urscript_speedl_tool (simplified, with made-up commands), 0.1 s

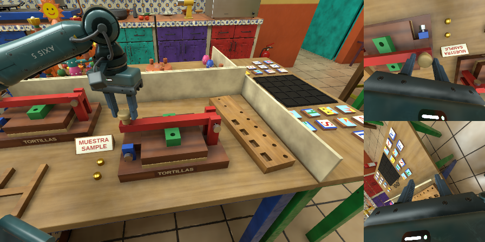R 424 197 205, 26 85 45, -22 51 -83, 52. L -152 264 374, 1 100 1, -98 1 21, 43. Base. Head 20 38. Camera 426, 0 61 79, 100 0 0

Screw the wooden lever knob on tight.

right: speedl(in_tool([0.000, 0.000, 0.000, 0.00, 0.00, 0.00]), a=5)
right: rq_move(134)
left: speedl(in_tool([0.000, 0.000, 0.000, 0.00, 0.00, 0.00]), a=5)
left: rq_move(185)
set_base([0.000, 0.000, 0.00])
set_head([0.00, 0.00])
